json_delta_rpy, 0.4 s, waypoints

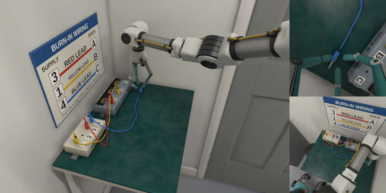R 608 -593 41, 0 0 -100, 100 5 0, 31, tips 0 -22 199, 19 11 199, -19 11 199. Base. Camera 319 288 669, 22 -76 -60, -96 -28 0

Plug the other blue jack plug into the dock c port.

{"arm": {"position": {"x": -0.4, "y": 1.1, "z": -29.7}, "rotation": {"roll": 0.2, "pitch": -0.2, "yaw": 0.2}, "grip": 0.17, "thumb": {"thumb_x": 0.0, "thumb_y": 1.0, "thumb_z": 0.0}, "index": {"index_x": -1.0, "index_y": -0.5, "index_z": 0.0}, "middle": {"middle_x": 1.0, "middle_y": -0.4, "middle_z": 0.0}}, "base": {"forward": 0.1, "left": -0.1, "turn_left": 0.0}}
